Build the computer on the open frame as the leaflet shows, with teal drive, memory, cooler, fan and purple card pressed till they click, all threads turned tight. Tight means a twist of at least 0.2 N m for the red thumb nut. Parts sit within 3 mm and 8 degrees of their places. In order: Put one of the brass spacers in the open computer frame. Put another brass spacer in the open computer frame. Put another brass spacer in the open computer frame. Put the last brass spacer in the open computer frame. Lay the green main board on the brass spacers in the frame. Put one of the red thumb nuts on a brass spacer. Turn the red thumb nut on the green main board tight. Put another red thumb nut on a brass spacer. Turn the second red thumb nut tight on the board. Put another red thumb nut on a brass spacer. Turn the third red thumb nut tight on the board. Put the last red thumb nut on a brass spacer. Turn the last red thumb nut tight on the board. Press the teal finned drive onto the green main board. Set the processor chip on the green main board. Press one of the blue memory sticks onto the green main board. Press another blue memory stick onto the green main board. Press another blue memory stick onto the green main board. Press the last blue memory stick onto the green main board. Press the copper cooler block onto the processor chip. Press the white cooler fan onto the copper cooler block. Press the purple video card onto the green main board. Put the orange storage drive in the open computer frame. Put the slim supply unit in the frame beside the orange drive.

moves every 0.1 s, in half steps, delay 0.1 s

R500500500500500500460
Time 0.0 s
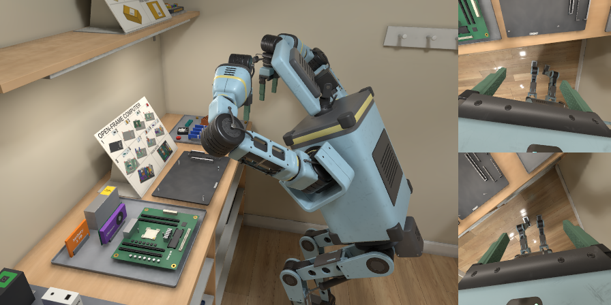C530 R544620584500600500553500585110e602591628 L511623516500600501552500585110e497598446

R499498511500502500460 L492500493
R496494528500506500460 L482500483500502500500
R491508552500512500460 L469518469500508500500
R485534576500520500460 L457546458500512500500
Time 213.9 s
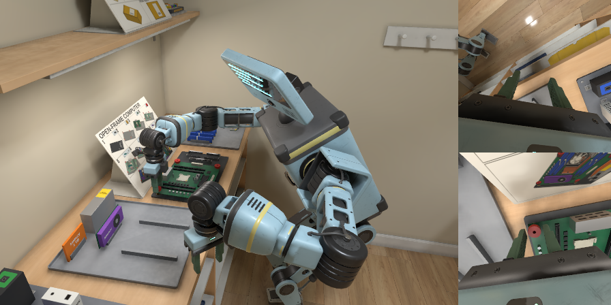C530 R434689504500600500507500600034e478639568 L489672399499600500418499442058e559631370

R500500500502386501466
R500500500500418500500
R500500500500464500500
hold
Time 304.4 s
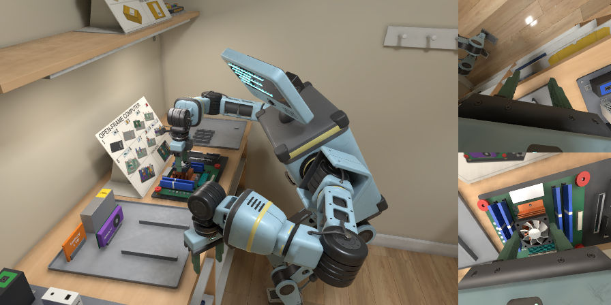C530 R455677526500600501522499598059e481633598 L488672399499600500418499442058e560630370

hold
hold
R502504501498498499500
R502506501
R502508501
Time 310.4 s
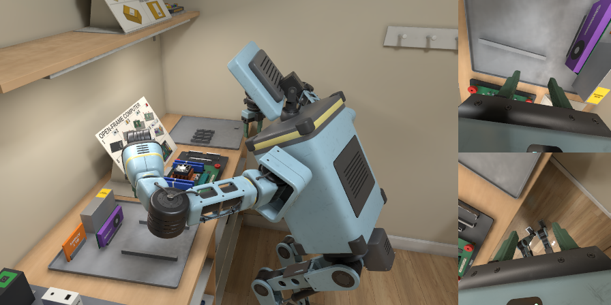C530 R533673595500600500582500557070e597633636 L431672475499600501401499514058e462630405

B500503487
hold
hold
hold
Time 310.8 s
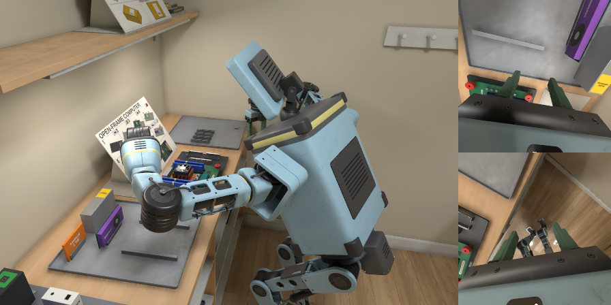C530 R535673595500600500584500555070e600633635 L430672478499600501401499516058e460630407

hold
L492486491500500500478
L480474479
L460478457
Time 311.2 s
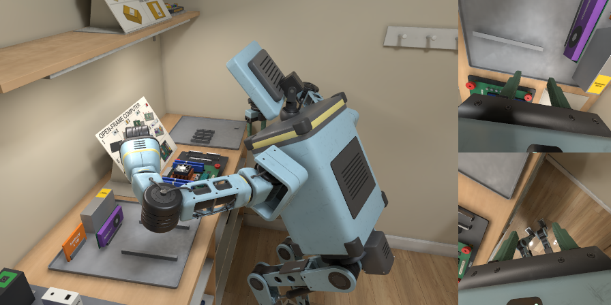C530 R535673595500600500584500555070e600633635 L428669476499600501401499516039e460629406

L443490438
L429502423
L424512418
L431520427500498500500
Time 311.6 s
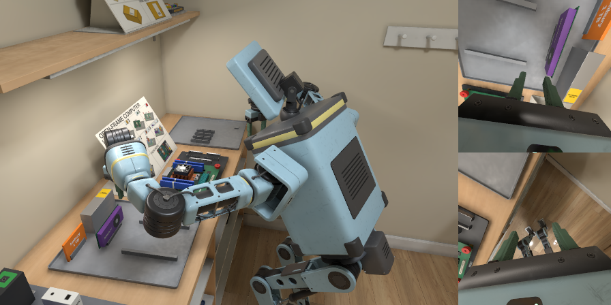C530 R535673595500600500584500555070e600633635 L414669461499600501401499516036e463632403

L444528441
L464532461
L483532481
L494520494
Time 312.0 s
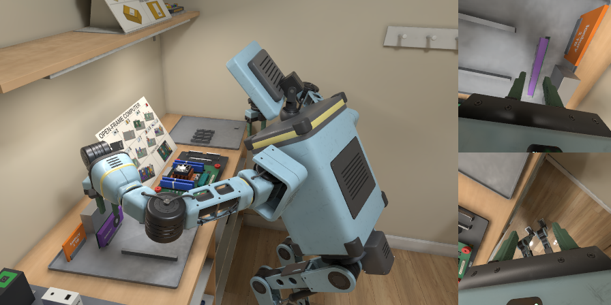C530 R535673595500600500584500555070e600633635 L405674452500600501401499516036e463633402

hold
hold
hold
L500514500498500499500
L500530500
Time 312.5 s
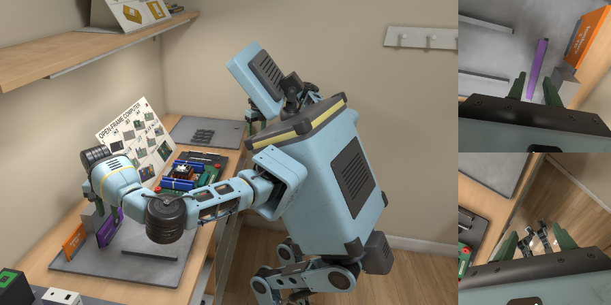C530 R535673595500600500584500555070e600633635 L405676452499600501401499516036e463634402

L500538500
L500534500
Re499500502 L500524500e502498497
L500512500
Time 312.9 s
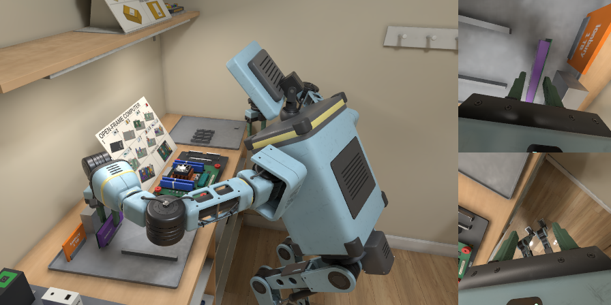C530 R535673595500600500584500555070e600633635 L405683452500600500401500516036e463635401

hold
hold
L500500500500500500464
hold
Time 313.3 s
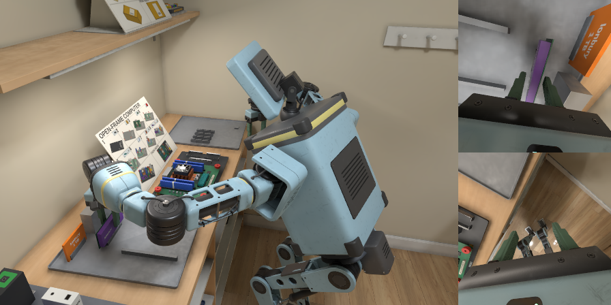C530 R535673595500600500584500555070e600633635 L405684452500600500401500516036e463635401

hold
hold
hold
hold
L500476500
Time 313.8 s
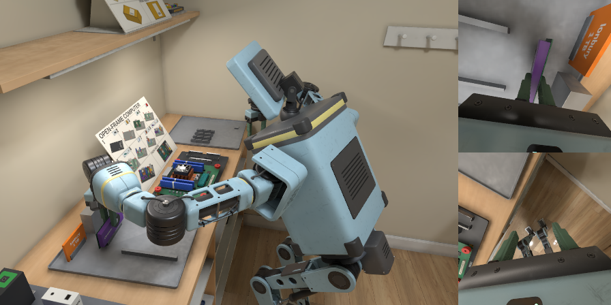C530 R535673595500600500584500555070e600633635 L405684452500600500401500516015e463635401

L502450501
L504420505
L512406511
L540424539
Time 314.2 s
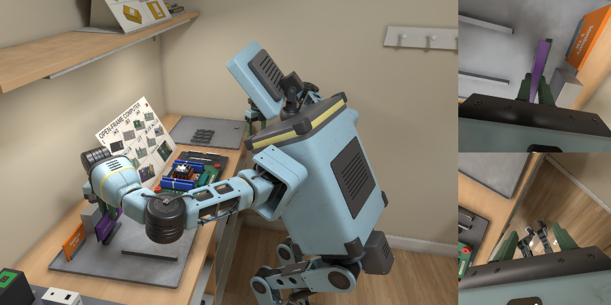C530 R535673595500600500584500555070e600633635 L406672452500600500401499516015e463632402

L571454565500502500500
L587476577e499484506
L592488582500502500500
L593494583501502498500
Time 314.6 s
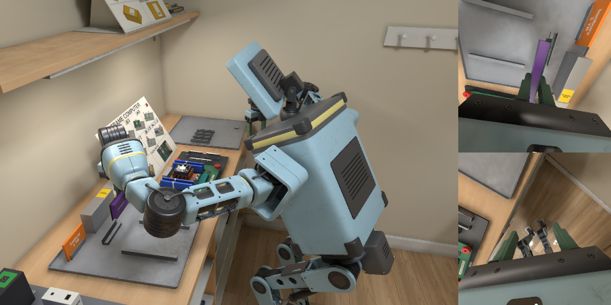C530 R535673595501600500584500555070e600633635 L418663463499600500401499516015e463630403

L593494583501502498500
L593494583501502498500
L593496583
L593496583501502498500e477468553
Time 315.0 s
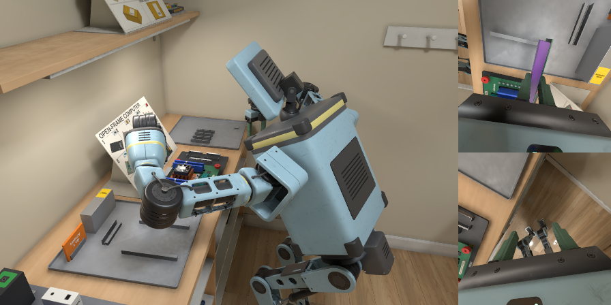C530 R535673595500600500584500555070e600633635 L438661480499600500402499518015e459627409

L592494584
L593494583501502498500
L595496584
L595494584501502498500e482460593
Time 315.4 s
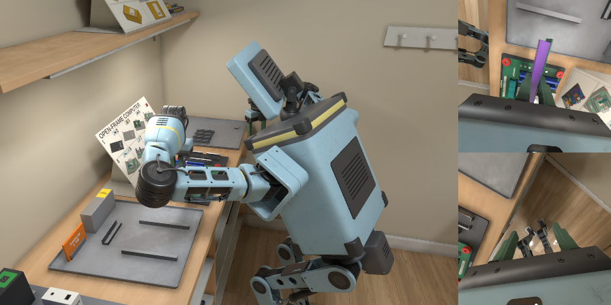C530 R535673595501600500584500555070e600633635 L461660500500600500402500519015e453619426

L593496583e488458599
L592508582500502500500e492464603
L584524575e495478603
L556552548e493506569
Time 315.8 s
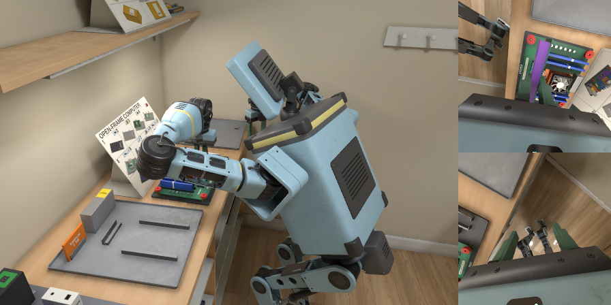C530 R535673595501600500584500555070e600633635 L479660515500600500402500520015e452612443

L523574520e489528531
L505568503e490532510
L501544498501500498500e493522501
L500520500e497510498
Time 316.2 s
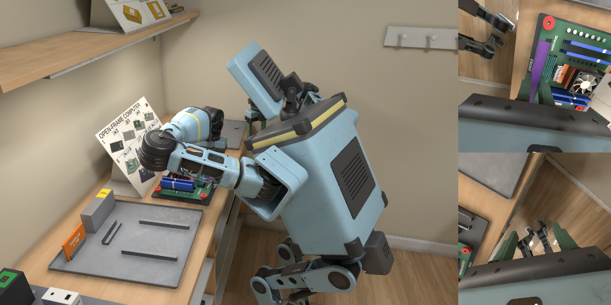C530 R535673595501600500584500555070e600633635 L486673521500600500402500521015e450615453

L500506500e500502500
Le500500500
hold
hold
L500500500
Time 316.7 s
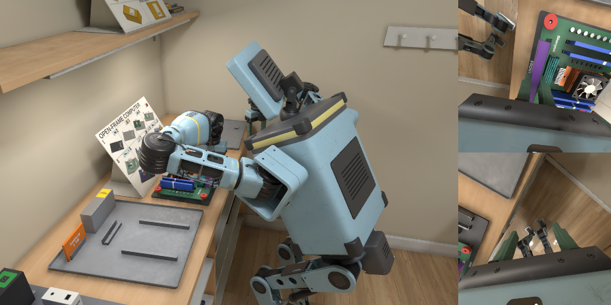C530 R535673595500600500584500555070e600633635 L486676521500600500402500521015e450617453

L500502500
L500506500502500501500
L500506500
L500508500
L500510500
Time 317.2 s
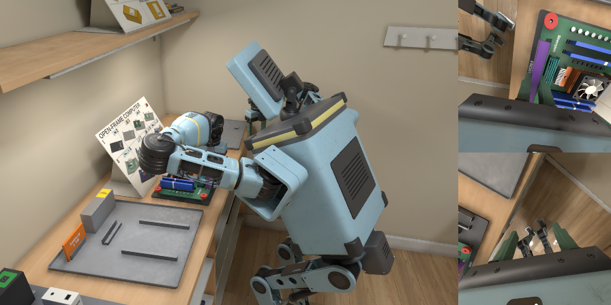C530 R535673595500600500584500555070e600633635 L486677521500600501402500521015e449617453

L500516500
L500522500
L500530500
L500538500
